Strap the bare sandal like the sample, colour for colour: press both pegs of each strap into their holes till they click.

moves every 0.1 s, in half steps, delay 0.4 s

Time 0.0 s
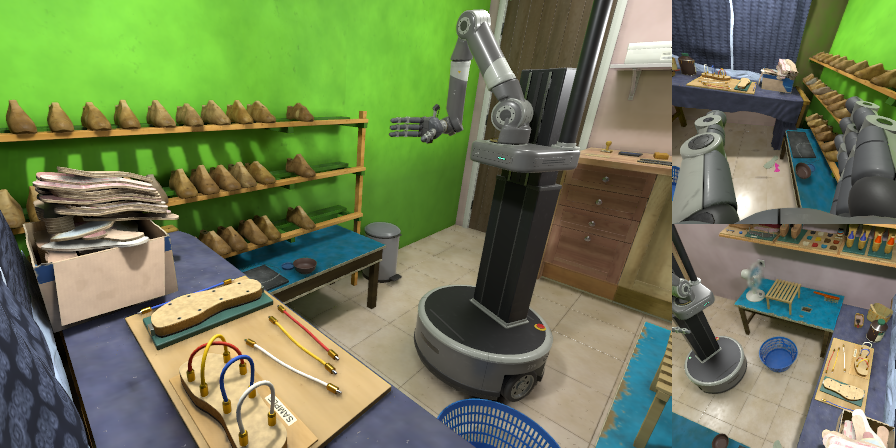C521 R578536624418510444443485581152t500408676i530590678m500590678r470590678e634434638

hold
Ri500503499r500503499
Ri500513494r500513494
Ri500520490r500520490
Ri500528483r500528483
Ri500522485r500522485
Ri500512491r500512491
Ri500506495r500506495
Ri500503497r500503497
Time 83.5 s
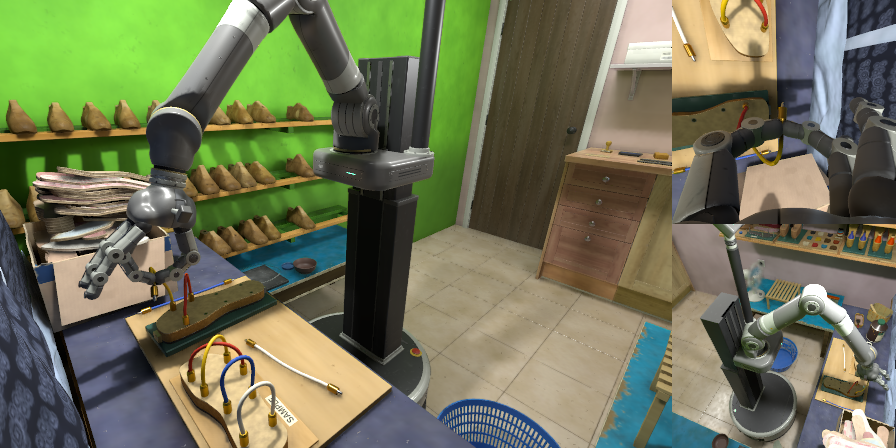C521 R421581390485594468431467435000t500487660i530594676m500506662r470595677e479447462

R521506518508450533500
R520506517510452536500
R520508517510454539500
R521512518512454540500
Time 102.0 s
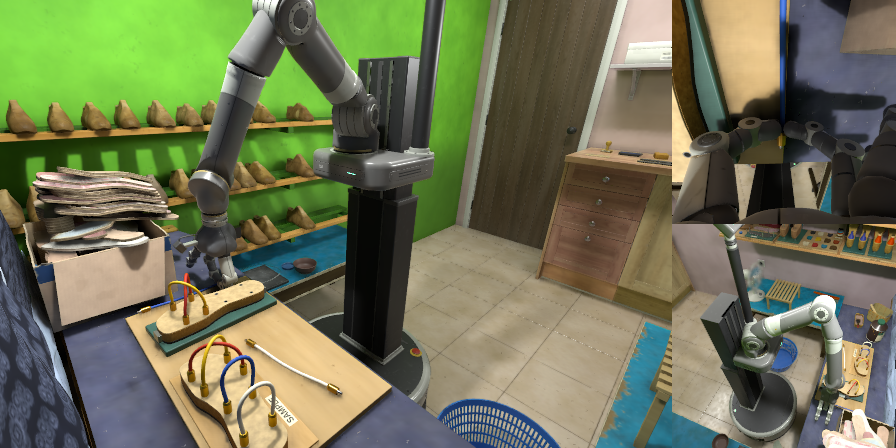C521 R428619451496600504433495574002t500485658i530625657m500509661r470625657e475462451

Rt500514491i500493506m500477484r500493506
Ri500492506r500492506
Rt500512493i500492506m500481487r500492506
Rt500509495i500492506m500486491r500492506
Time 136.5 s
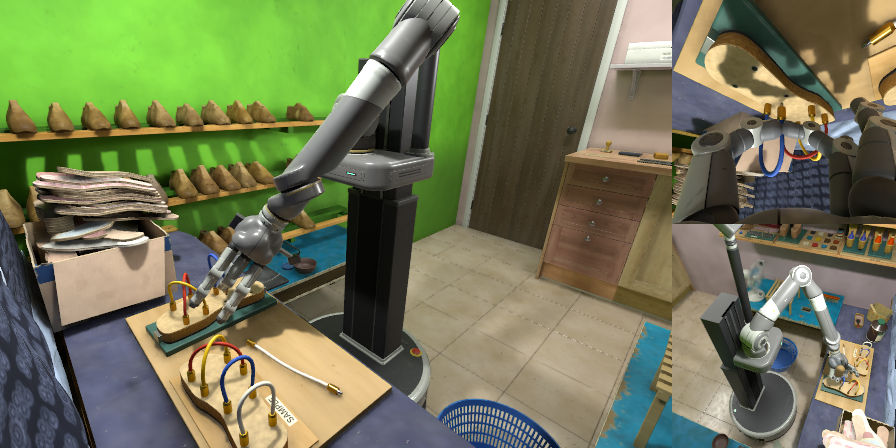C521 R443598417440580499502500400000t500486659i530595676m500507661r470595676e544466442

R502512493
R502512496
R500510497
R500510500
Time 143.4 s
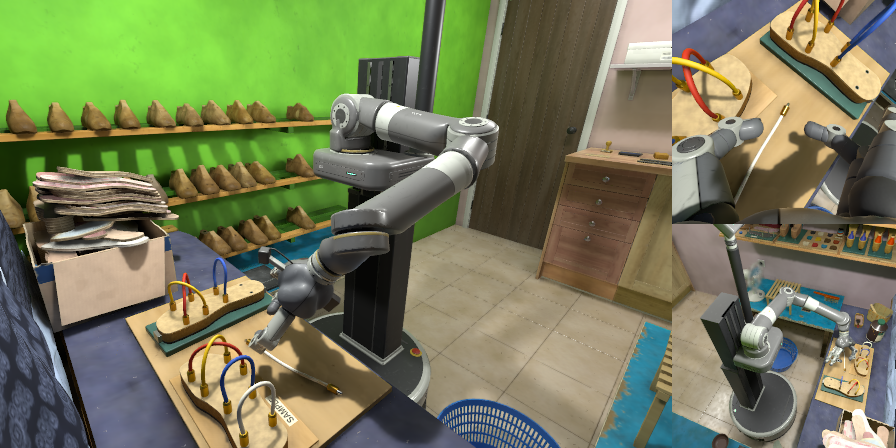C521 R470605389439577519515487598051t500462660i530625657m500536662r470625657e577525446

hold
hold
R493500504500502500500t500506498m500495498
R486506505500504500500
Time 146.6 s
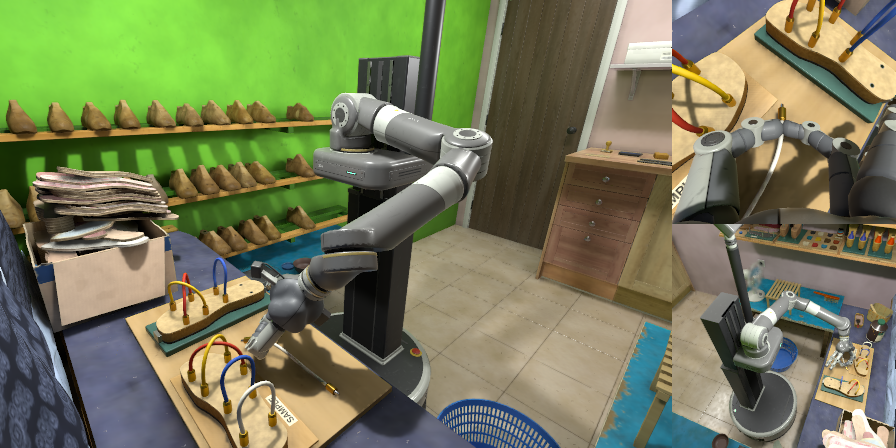C521 R466610390439577520517488598000t500487659i530625657m500506662r470625657e574530445

R500500500t500516489i500492506r500492506
Ri500492505r500492505
Ri500492505r500492505
Ri500492505m500476482r500493504
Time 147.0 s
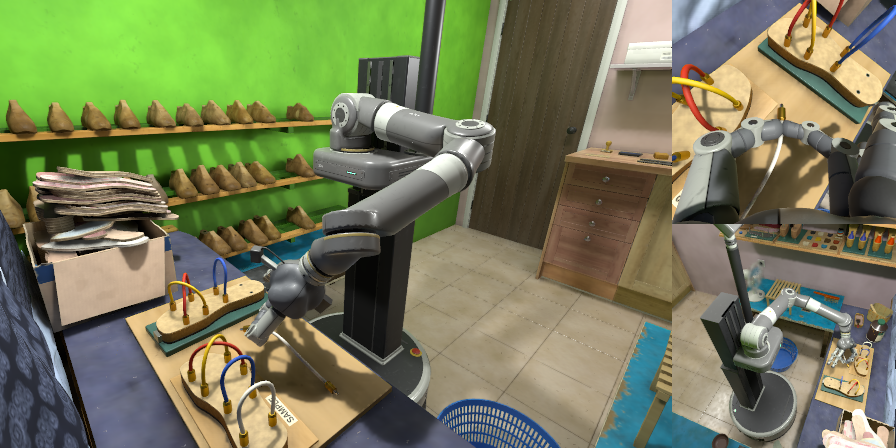C521 R467604389439577520517488598000t500487659i530616664m500506662r470616664e575525445

Ri500492505r500492504
hold
R500498500i500497502r500494503
R503492497r500494503
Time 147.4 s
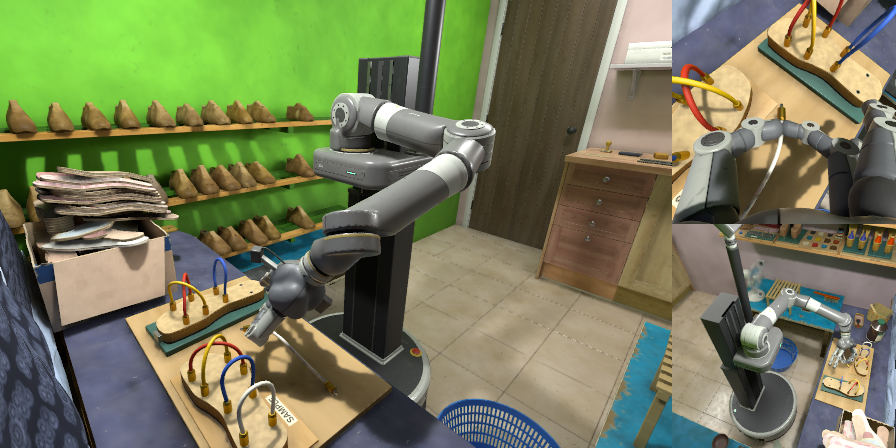C521 R467604389439577520517488598000t500487660i530606671m500506662r470606671e575525445

R507484496
R513472491i500501499
R519460489
R524446485
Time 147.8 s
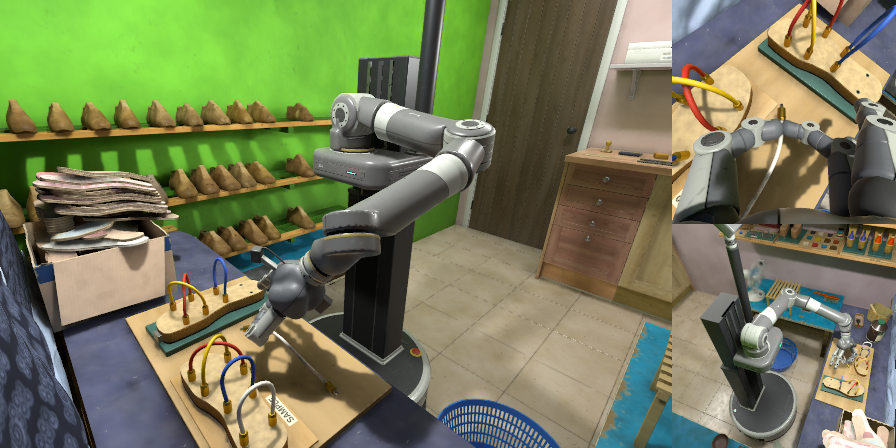C521 R467603389439577520518488598000t500487660i530600675m500506662r470599674e575525445

R530434482i500498500
R531428484497502497500i500497501
R530426489493504495500i500496501
R524434497489508491500i500496502
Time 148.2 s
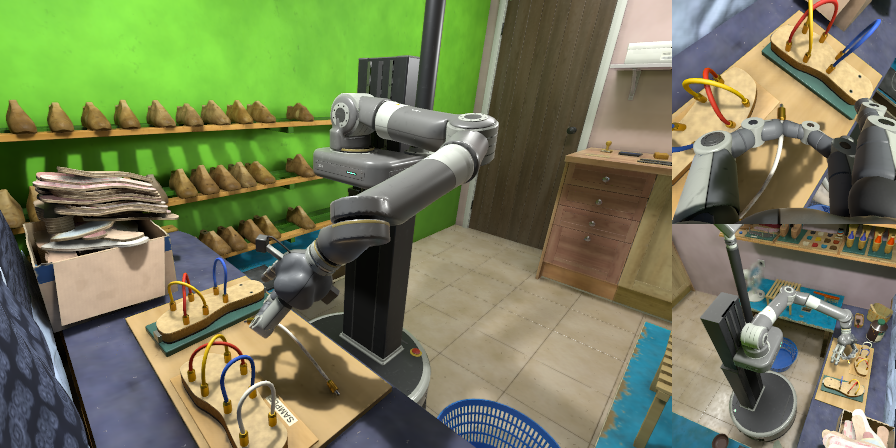C521 R470596387439577520517488598000t500487660i530600674m500506662r470595676e576521445

R519442507482510486500
R512456516476512481500
R505468527473516478500
R499480535469520474500
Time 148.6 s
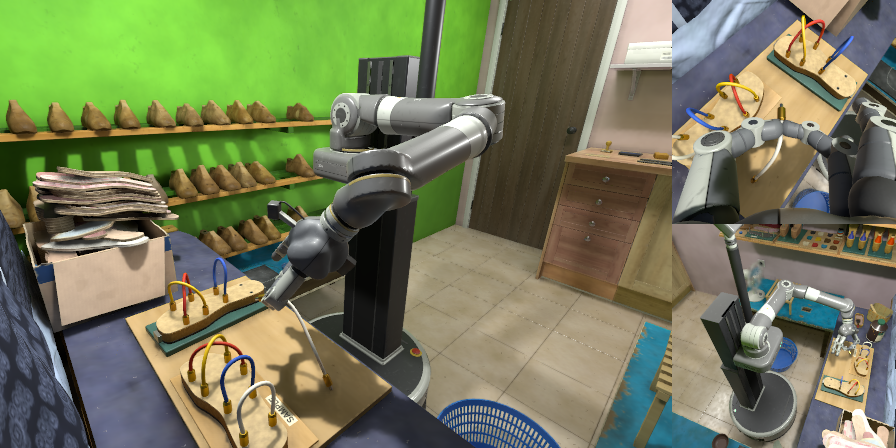C521 R477580384441579518519492598000t500487660i530597675m500506662r470595676e579511447

R497490540465522469500e493432517
R496494541467522468500e484430512
R494496542468522467500e473426508
R494498542468524464500e460422503
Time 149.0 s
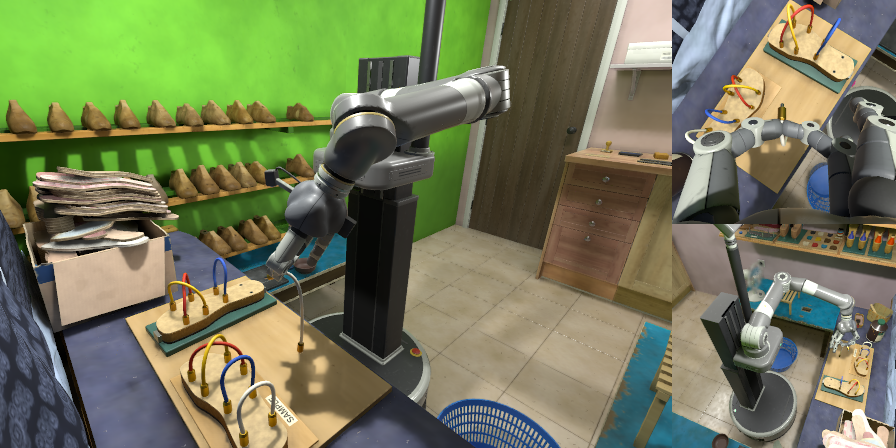C521 R480572388456589508529507595000t500487660i530594677m500506662r470595676e580497451

R494500542470524463500e449424499
R496500541474524461500
R496502541476524460500
R496502541477522459500
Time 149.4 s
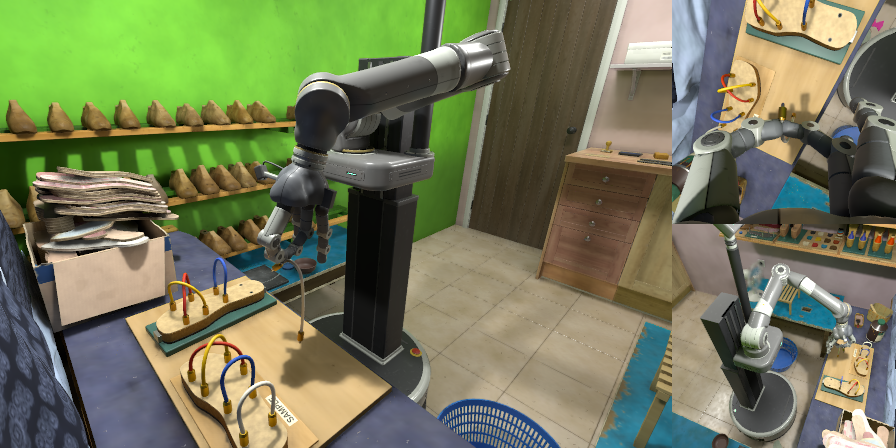C521 R479571397479597489549521585000t500487660i530594677m500506662r470595676e577481454

R494502542477522459500
R495508539480520462500
R496514535484516466500
R497520527488512471500
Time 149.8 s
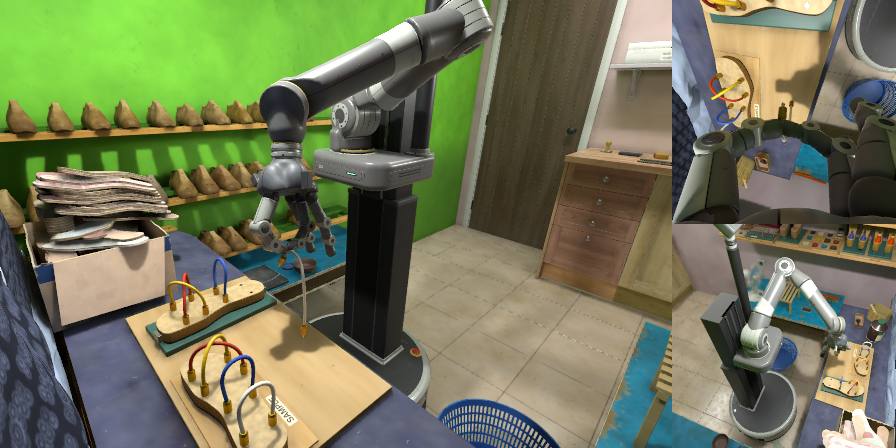C521 R479572405504595470570519569000t500487660i530594677m500506662r470595676e564465453

R494526524490510477500
R490530522494508484500
R483534520498504489500
R476536518499502493500
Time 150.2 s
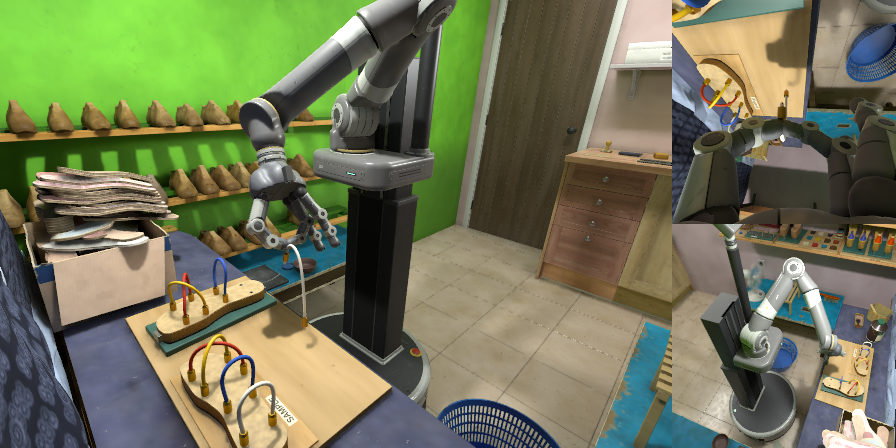C521 R479574413523586455582507556000t500487660i530594677m500506662r470595676e544455450

R469534519
R462530523e452530476
R456526525e447528480
R448524529e439526485
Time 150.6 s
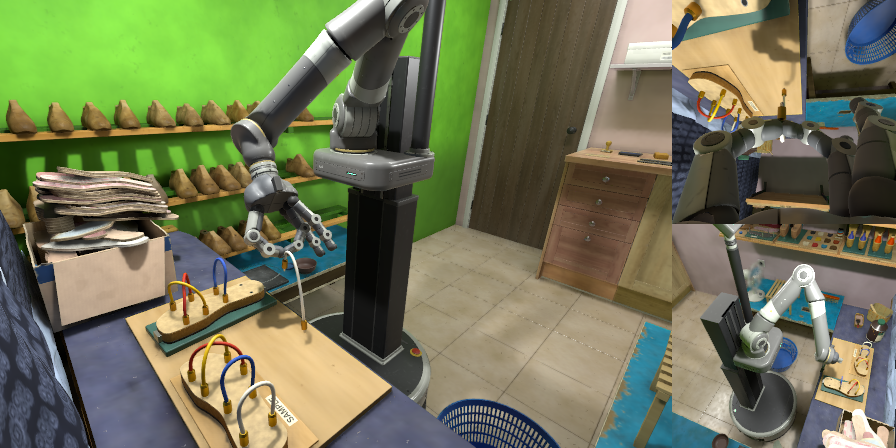C521 R476580417531581450585500552000t500487660i530594677m500506662r470595676e529457444

R447522531e437524489
R447522531e437524492
R447522531e437524494
R450522528e441524496
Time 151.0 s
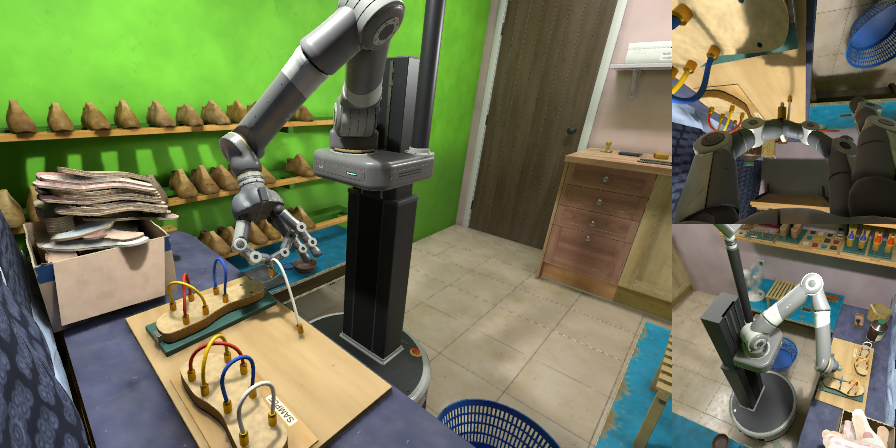C521 R467587422531580449586499552000t500487660i530594677m500506662r470595676e517463439

R456522525e448524498
R463520522e457522500
R469516516e466518501
R478512514
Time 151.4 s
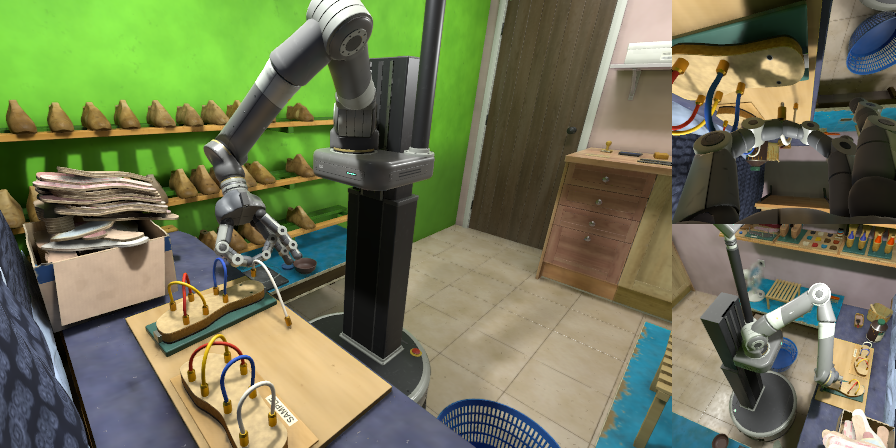C521 R455592429531580449586499552000t500487660i530594677m500506662r470595676e502468437

R484510509
R491508505
R497504503
R498502501
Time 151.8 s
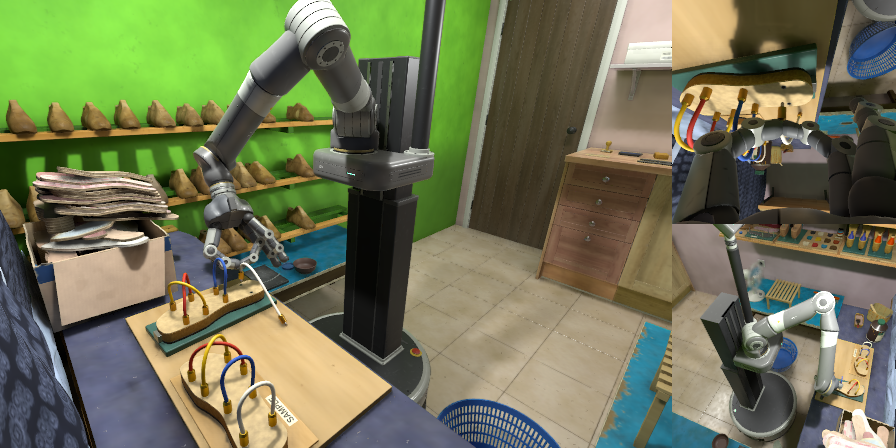C521 R448596433531580450586499552000t500487660i530594677m500506662r470595676e492473437

hold
hold
hold
hold
R501502502
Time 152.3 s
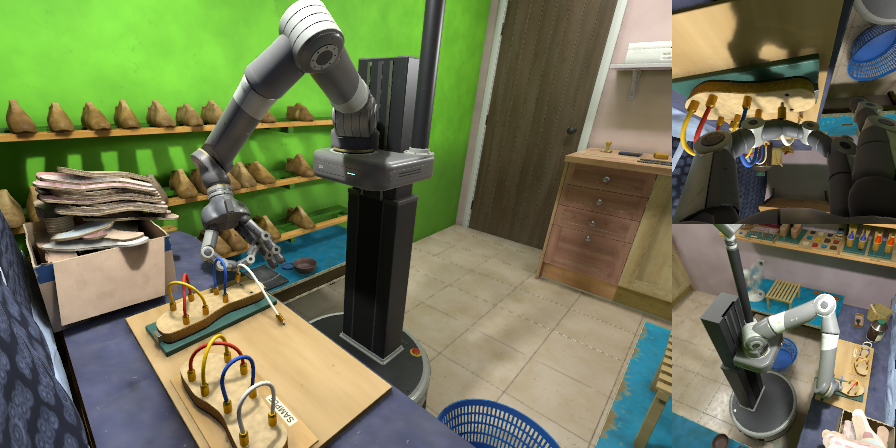C521 R446598434531581450586500552000t500487660i530594677m500506662r470595676e489475437

R503504503
R504508505
R505512506
R504514505
R503512503
R500510503
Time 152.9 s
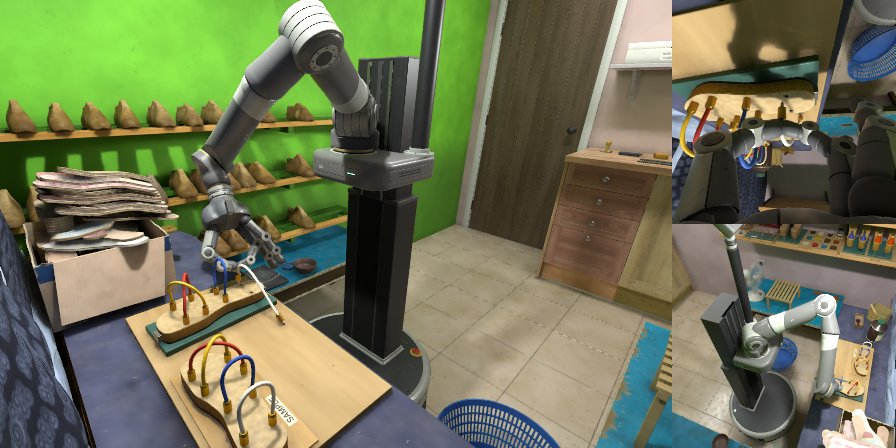C521 R446598435531581450586500552000t500487660i530594677m500506662r470595676e489475437

R500512503
R498512501
R500510503
hold
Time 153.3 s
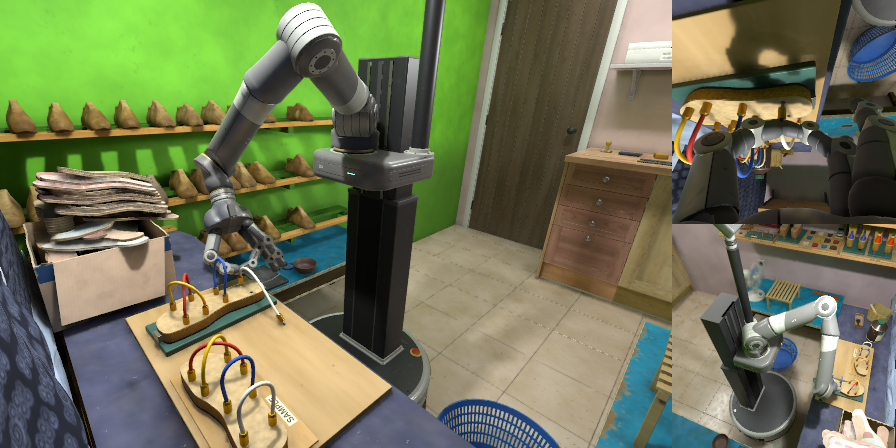C521 R447601435531581449586500552000t500487660i530594677m500506662r470595676e488477436

R501508502
hold
hold
hold
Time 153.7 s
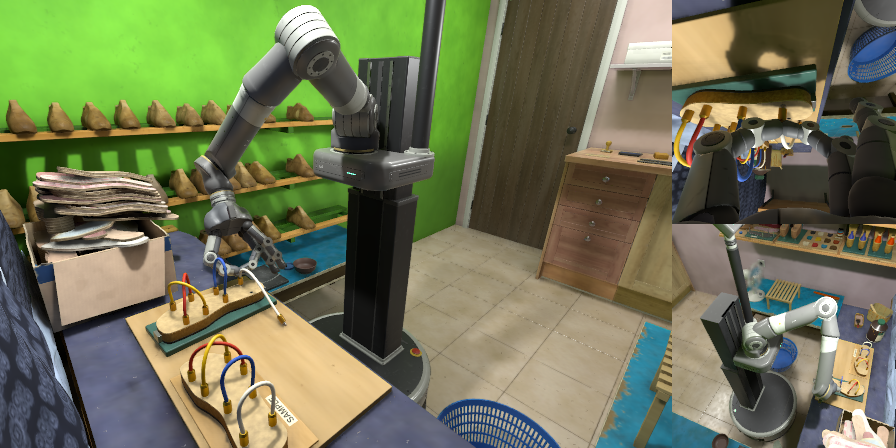C521 R447602436531580449586500552000t500487659i530594677m500506662r470595676e487478436

hold
R500508503
R498510507
R500514506
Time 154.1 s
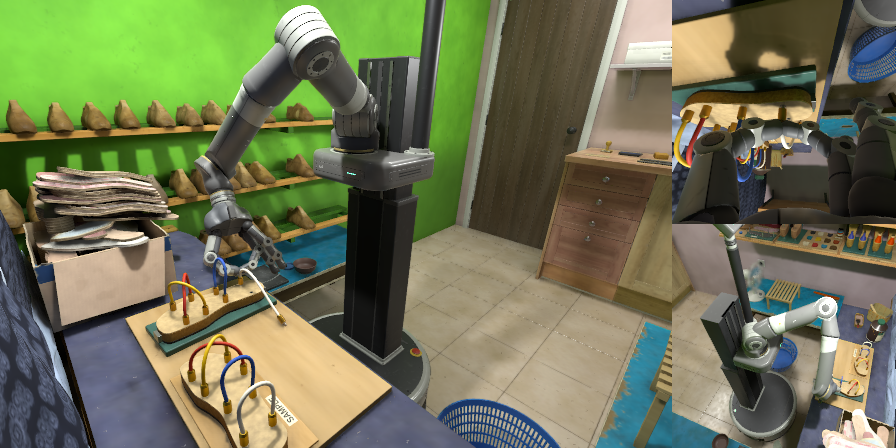C521 R447602436531580449586500552000t500487659i530594677m500506662r470595676e487478436

R501518502
R504520499
R504524499
R504526499
